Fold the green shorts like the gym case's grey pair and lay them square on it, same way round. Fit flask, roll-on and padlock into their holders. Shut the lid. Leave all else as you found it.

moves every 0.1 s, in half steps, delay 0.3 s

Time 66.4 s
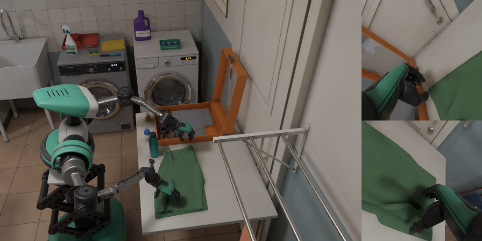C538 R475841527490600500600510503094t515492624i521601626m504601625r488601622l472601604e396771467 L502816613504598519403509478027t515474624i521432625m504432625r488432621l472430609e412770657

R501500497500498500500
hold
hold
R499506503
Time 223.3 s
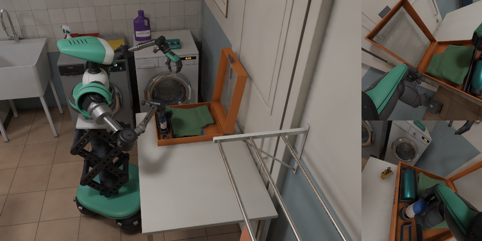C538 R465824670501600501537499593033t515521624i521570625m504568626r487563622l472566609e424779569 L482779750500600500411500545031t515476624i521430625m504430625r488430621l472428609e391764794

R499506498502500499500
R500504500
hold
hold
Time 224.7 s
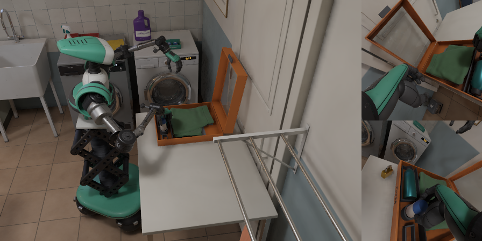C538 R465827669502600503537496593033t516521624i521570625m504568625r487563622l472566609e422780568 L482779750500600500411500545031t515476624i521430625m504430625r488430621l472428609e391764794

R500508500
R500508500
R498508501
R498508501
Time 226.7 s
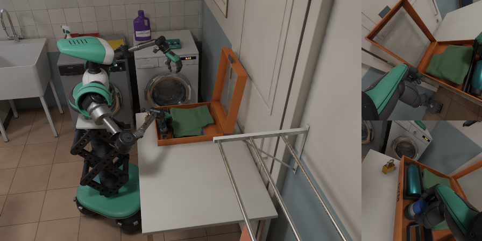C538 R465836669502600503537496593033t515521625i521570625m504568626r487563622l472566609e421783568 L482779750500600500411500545031t515476624i521430625m504430625r488430621l472428609e391764794

hold
hold
hold
hold
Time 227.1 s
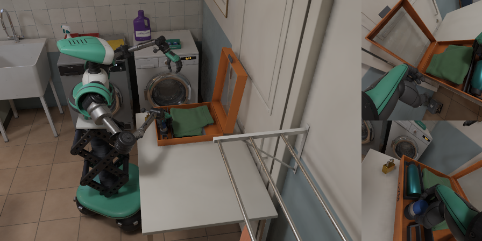C538 R465836669502600503537496593033t514521625i521570625m504568626r487563622l472566609e421783568 L482779750500600500411500545031t515476624i521430625m504430625r488430621l472428609e391764794

hold
R500500500t502512497m500496499
Rt501506499i500496499m500498499
Rt499500500i500501500m500501500
Rt500499500i500501500r500501500l500501500
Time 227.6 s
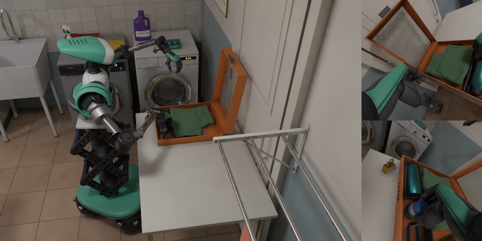C538 R465836669502600503537496593033t514521625i521570625m504568626r487563622l472566609e421783568 L482779750500600500411500545031t515476624i521430625m504430625r488430621l472428609e391764794

Rt500498500i500502500m500502500r500502500l500502500
Rt500498500i500502500m500502500r500503500l500503500
Rt500496500i500504500m500504500r500505500l500505500
Rt500493500i500508500m500510500r500515500l500515500
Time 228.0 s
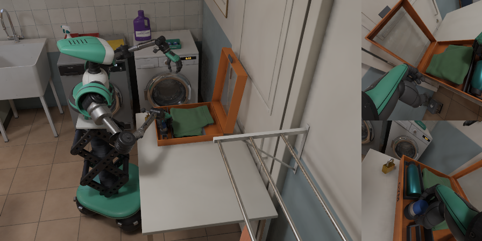C538 R465836669502600503537496593036t514519625i521572625m504570626r487564622l472566609e421783568 L482779750500600500411500545031t515476624i521430625m504430625r488430621l472428609e391764794

Rt501494500r500515500l500514500
hold
Rl501503499
hold
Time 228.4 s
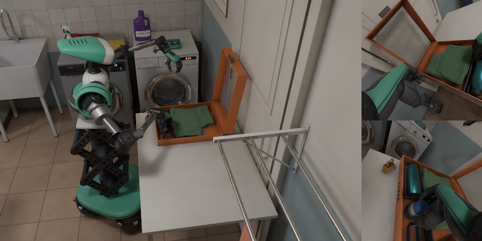C538 R465836669502600503537496593049t514514625i521579626m504578626r487575622l472578610e421783568 L482779750500600500411500545031t515476624i521430625m504430625r488430621l472428609e391764794

Rl500501500
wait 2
Rt500501500
hold
R498498501
R498494501
R500488500
R499480498
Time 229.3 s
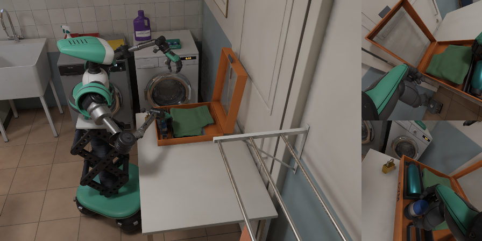C538 R465836669502600503537496593054t515512625i521581625m504581626r487582622l472584609e421783568 L482779750500600500411500545031t515476624i521430625m504430625r488430621l472428609e391764794

R500470500
R500462500
R500456500
R500454500
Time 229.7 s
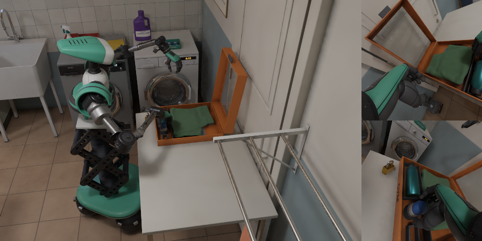C538 R464833669502600503537496593054t515512625i521581625m504581626r487582622l472584609e421783568 L482779750500600500411500545031t515476624i521430625m504430625r488430621l472428609e391764794

R500458500
R500464500
R500478500
R500490500
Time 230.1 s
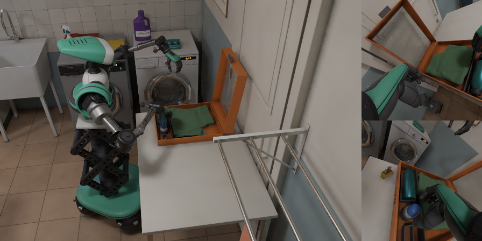C538 R465824669502600503537496593054t515512625i521581625m504581626r487582622l472584609e422780568 L482779750500600500411500545031t515476624i521430625m504430625r488430621l472428609e391764794

hold
hold
hold
hold
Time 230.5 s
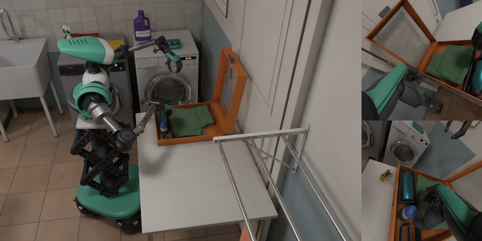C538 R464820669502600503537496593054t515512625i521581625m504581626r487582622l472584609e423778568 L482779750500600500411500545031t515476624i521430625m504430625r488430621l472428609e391764794

R497500506499502503500
R491502514498506510500
R485504522500512516500e518500520
R479504532498516522500e525498525
R472506540495520525500e530500534
R467506545493524529500e533504544
R463506549491530530500e536502551
